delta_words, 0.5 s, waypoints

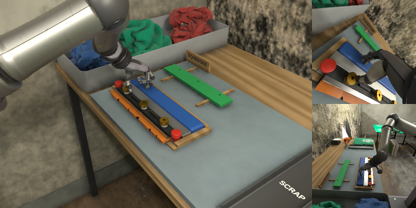R -71 525 865, 0 100 0, 91 0 42, 42, tips 7 11 104, 20 65 105, 5 65 105, -8 34 55. Base. Camera 582, -2 57 82, 100 3 0

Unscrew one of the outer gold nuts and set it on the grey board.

R left 19 away 13 ccw 1 close 7t510506501m500500500r500500500 B500500500
